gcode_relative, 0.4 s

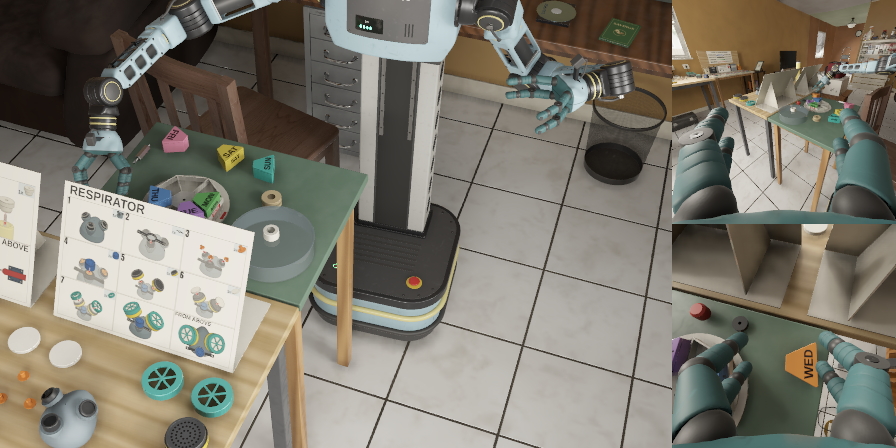R 580 -549 97, 63 14 -77, 21 -98 -1, 73, tips 19 -45 131, 19 44 131, -19 45 131, -19 -45 131. L 290 349 312, 58 -81 -7, -81 -58 -2, 112, tips 19 66 131, 19 -66 131, -19 -66 131, -19 66 131. Base. Camera 1819 371 1451, -67 -20 -71, -28 96 0

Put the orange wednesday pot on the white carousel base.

T1 G91 G1 X5.2 Y-9.4 Z-7.9 A-0.2 B-0.2 C-0.6 S73.6
